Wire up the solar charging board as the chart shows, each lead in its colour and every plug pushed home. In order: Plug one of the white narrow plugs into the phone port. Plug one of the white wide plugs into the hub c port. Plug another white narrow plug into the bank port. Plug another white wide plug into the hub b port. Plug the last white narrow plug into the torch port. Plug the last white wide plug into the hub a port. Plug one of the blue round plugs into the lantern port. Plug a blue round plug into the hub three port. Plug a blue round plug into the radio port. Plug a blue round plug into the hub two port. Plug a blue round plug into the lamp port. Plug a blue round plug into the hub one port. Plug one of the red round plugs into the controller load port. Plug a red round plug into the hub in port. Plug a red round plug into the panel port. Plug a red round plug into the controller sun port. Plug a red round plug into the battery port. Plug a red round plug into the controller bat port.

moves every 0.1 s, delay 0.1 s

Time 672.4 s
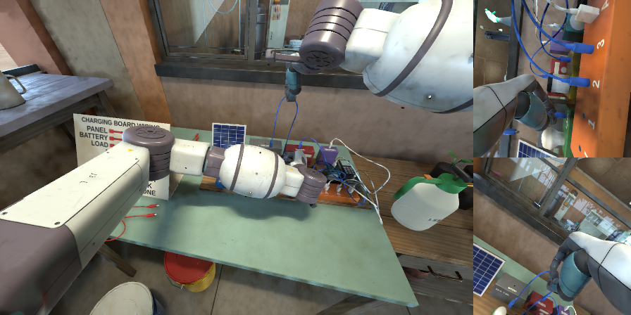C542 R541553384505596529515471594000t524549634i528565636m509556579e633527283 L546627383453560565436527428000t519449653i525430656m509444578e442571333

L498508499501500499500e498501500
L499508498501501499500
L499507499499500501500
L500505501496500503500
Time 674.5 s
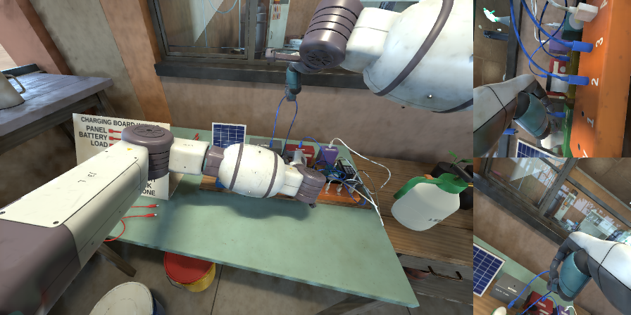C542 R541553384505596529515471594000t524549634i528565636m509556579e633527283 L545627382453560564436526428012t522465653i523419654m508446592e442569333

hold
Li500501500
L501499499
L505494493
L510488487
L511483483499504501500e504490502
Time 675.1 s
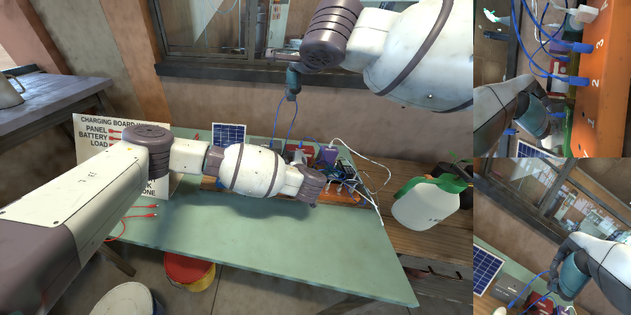C542 R541553384505596529515471594000t524549634i528565636m509556579e633527283 L546626381453560564436526428012t522465653i523419655m508446593e443569333

L509483483499508501500e496486503
L504485485498512501500e485485503
L501488487498515501500e476485503
L498487489498518502500e470482502
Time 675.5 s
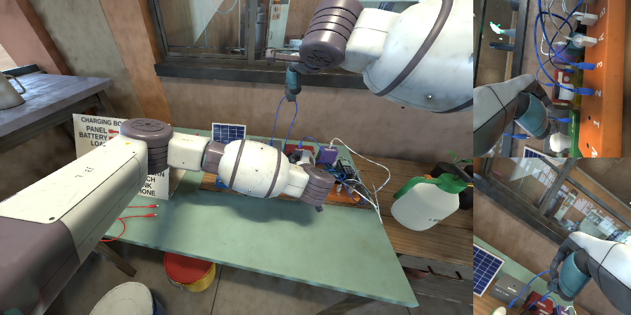C542 R541553384505596529515471594000t524549634i528565636m509556579e633527283 L550620375459561568428524435012t522465653i523419655m508446593e441565334

L497488489497518502500e467481501
L496487489497518502500e466481500
L495488489497518501500e466480499
L494488490497518501500
